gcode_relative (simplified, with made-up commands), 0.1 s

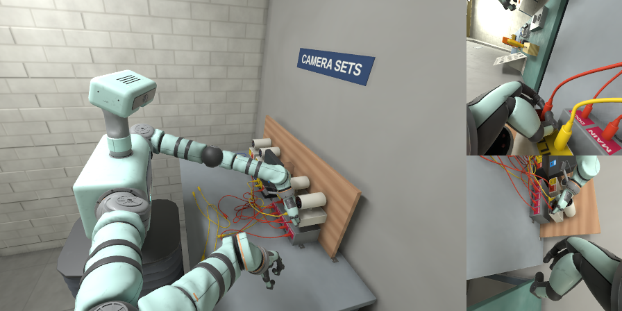R 419 -361 194, 32 -37 -87, 76 65 0, 11, tips 14 22 91, 15 56 92, 5 36 62. L 623 -122 124, 41 -3 -91, 11 99 2, 1, tips 19 -29 90, 16 -48 92, 6 -38 52. Base. Camera 181 -668 779, 25 84 -48, 96 -26 5

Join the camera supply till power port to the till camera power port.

T1 G91 G1 X0.6 Y0.0 Z-0.2 A0.0 B0.0 C0.0 S11.0
T2 G91 G1 X0.0 Y-0.2 Z-0.3 A0.0 B0.0 C0.0 S0.0
T2 M100 (thumb) 0.8 5.1 2.1
T2 M100 (index) -0.1 -6.0 2.0
M100 (base) 0.4 0.1 0.0
